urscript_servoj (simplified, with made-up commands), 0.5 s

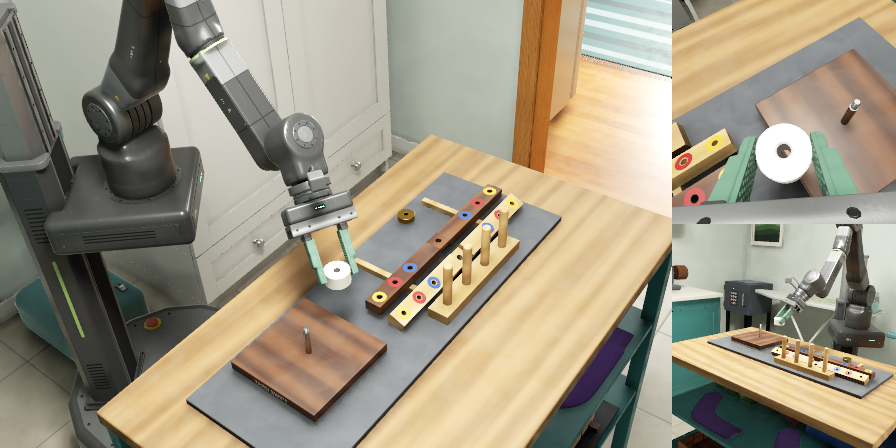R joints 42 40 101 -88 19 -70, 464 -459 137, 22 -63 -74, -94 -33 0, 43. Torso joints 482. Camera 485 -1423 1013, -1 78 -63, 100 -4 -8
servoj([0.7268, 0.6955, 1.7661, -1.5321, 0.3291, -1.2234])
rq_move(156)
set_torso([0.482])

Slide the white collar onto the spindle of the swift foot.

servoj([0.8713, 0.7501, 1.6794, -1.4484, 0.3113, -1.3380])
rq_move(179)
